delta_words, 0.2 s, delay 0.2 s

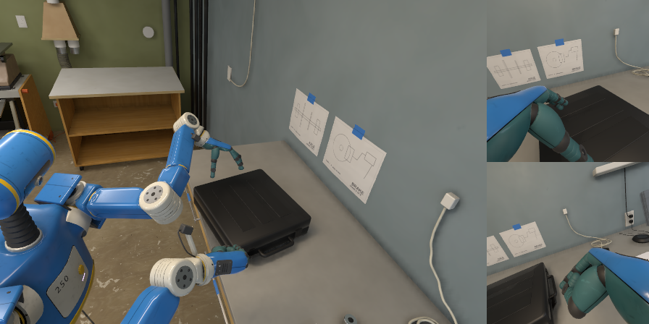R 28 619 520, 11 53 84, 99 2 -14, 0, tips 21 44 81, 17 48 124, 6 44 75. L -9 634 893, 29 85 -44, -88 6 -47, 96, tips 15 12 123, 21 -106 124, 4 -106 125. Base. Camera 829, 5 55 83, 100 -8 0

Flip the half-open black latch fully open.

R right 55 down 67 away 56 tipnear 3 ccw 12 tipleft 2t501500500i500500501m500500500 L right 19 down 78 near 6 tipaway 10 cw 9 tipleft 5 B500500500
